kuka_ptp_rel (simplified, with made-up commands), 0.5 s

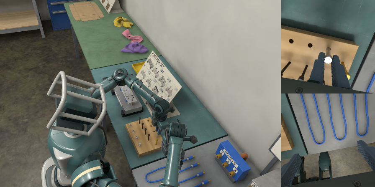R joints 123 55 -89 106 -63 111 -124, 384 -251 247, 0 0 -100, 0 -100 0, 110. L joints 109 13 -103 84 109 -84 67, 472 7 94, 0 0 -100, -1 -100 0, 15. Torso joints 279. Base. Camera 15 -673 1140, 32 66 -68, 92 -39 5

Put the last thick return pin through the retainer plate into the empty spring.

R: PTP_REL {A1 0.05, A2 -0.08, A3 0.02, A4 -0.04, A5 0.04, A6 0.04, A7 0.06}
L: PTP_REL {A1 3.99, A2 1.99, A3 2.86, A4 -0.73, A5 3.07, A6 -5.08, A7 -1.76}
L: GRIP(0.3)
